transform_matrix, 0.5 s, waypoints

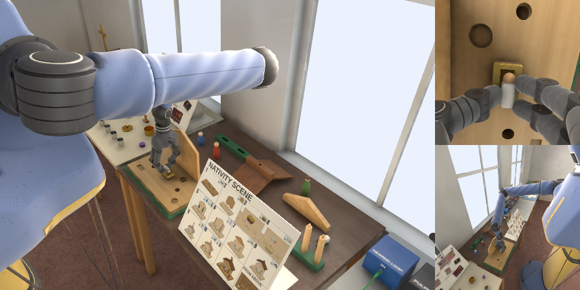R 573 68 82, -5 0 -100, -98 20 5, 11, tips 0 -17 176, 15 18 178, -15 17 178. Base. Camera -199 -813 1048, 63 50 -60, 61 -79 -1
matrix: -0.199 -0.979 -0.047 0.573 -0.980 0.199 -0.003 0.068 0.013 0.045 -0.999 0.082; gripper: 0.011; thumb: 0.000 -0.017 0.176; index: 0.015 0.018 0.178; middle: -0.015 0.017 0.178
base: 0.000 0.000 0.000

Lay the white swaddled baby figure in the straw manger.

matrix: -0.199 -0.979 -0.046 0.574 -0.980 0.200 -0.003 0.068 0.012 0.044 -0.999 0.081; gripper: 0.000; thumb: 0.000 -0.009 0.173; index: 0.015 0.011 0.176; middle: -0.015 0.010 0.176
